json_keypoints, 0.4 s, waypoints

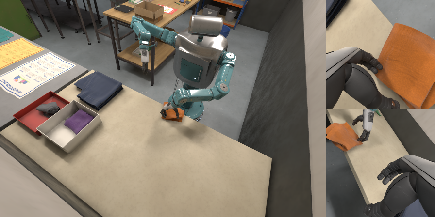R 489 -230 971, 3 2 -100, 84 54 3, 60, tips 15 9 124, 21 85 125, 4 84 125. L 646 103 839, 1 33 -95, -18 93 32, 75, tips 15 -2 124, 21 -91 125, 4 -92 125. Base. Camera 1210 332 1684, -55 -29 -79, -55 83 7
{"right": {"points": [485.5, -231.8, 1091.2, 455.1, -251.5, 969.9, 522.5, -208.0, 972.5], "thumb": [15.5, 9.2, 124.4], "index": [21.1, 84.7, 125.5], "middle": [4.4, 84.5, 125.3]}, "left": {"points": [644.0, 64.0, 952.6, 636.9, 147.3, 854.3, 654.2, 59.2, 824.1], "thumb": [15.4, -1.9, 124.3], "index": [20.9, -90.9, 125.1], "middle": [3.9, -92.3, 125.4]}, "base": [0.0, 0.0, 0.000]}

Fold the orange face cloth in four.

{"right": {"points": [486.3, -231.3, 1090.7, 455.8, -251.0, 969.5, 523.1, -207.4, 972.1], "thumb": [15.6, 9.1, 124.4], "index": [21.1, 84.9, 125.5], "middle": [4.4, 84.7, 125.3]}, "left": {"points": [661.0, 61.9, 949.2, 668.1, 148.6, 853.5, 684.9, 59.2, 822.2], "thumb": [15.5, -1.9, 124.8], "index": [20.3, -92.3, 125.1], "middle": [3.9, -93.2, 126.1]}, "base": [0.2, -0.2, 0.000]}
